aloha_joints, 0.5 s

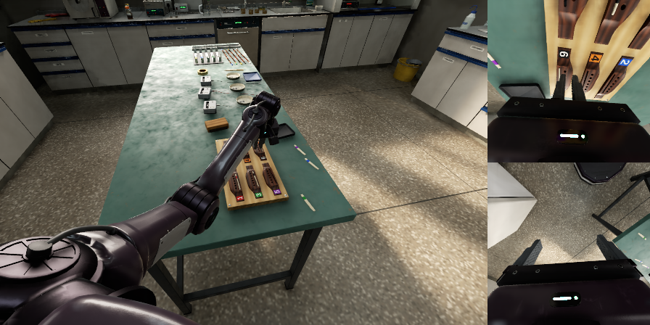R joints -11 141 20 105 -75 48 126, 436 -345 289, 0 0 -100, 0 100 0, 110. L joints 49 9 -7 59 -2 -95 45, 706 302 60, 21 20 -96, -69 73 0, 12. Torso joints 703. Camera 128 39 569, 63 36 -69, 49 -87 0
[0.860, 0.155, -0.128, 1.024, -0.029, -1.653, 0.777, 0.11, -0.197, 2.464, 0.351, 1.830, -1.311, 0.839, 2.206, 1.00, 0.703]

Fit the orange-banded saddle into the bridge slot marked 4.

[1.040, 0.127, -0.131, 0.672, -0.027, -1.503, 0.763, 0.11, -0.195, 2.463, 0.351, 1.832, -1.313, 0.840, 2.206, 1.00, 0.703]
